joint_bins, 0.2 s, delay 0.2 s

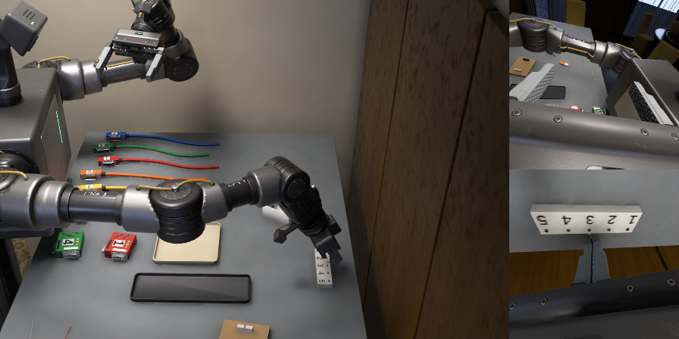R joints 94 21 -93 48 -64 -5 106, 788 -264 38, 47 8 -88, -17 99 0, 0. L joints 88 14 -20 119 -74 27 -67, 324 -16 416, -32 -90 -29, -95 32 4, 110. Torso joints 635. Base. Camera 469 -1371 1064, 9 82 -57, 99 -11 1

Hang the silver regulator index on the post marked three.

128 127 128 126 129 129 127 0 128 128 128 128 128 128 128 255 128 128 128 128
